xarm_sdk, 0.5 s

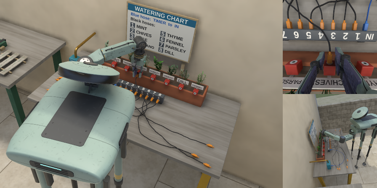R 756 -64 133, 1 0 -100, 16 99 0, 26. Base. Camera -701 -386 1320, 72 14 -67, 25 -97 6
arm.set_servo_cartesian([756.1, -63.6, 133.2, 179.8, 0.3, 170.7])
arm.set_gripper_position(185)
base.move(0.0, 0.0, 0.0)

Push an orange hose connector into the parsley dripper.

arm.set_servo_cartesian([727.6, -26.5, 160.2, 180.0, -0.1, 179.9])
arm.set_gripper_position(189)
base.move(0.2, -0.1, 0.0)
